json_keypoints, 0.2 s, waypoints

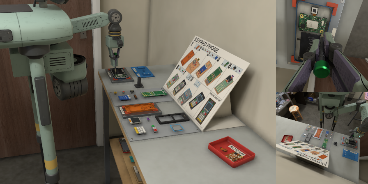R 530 299 932, 0 0 -100, -100 -2 0, 6. Base. Camera 26 -1025 1420, 40 81 -42, 90 -43 3
{"arm": {"points": [530.3, 299.1, 1052.1, 542.9, 299.1, 932.1, 517.4, 298.5, 932.1]}, "base": [0.0, 0.0, 0.000]}

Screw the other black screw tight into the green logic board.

{"arm": {"points": [534.9, 297.9, 1049.1, 543.3, 293.1, 929.1, 525.6, 303.2, 929.2]}, "base": [-0.1, 0.2, 0.000]}
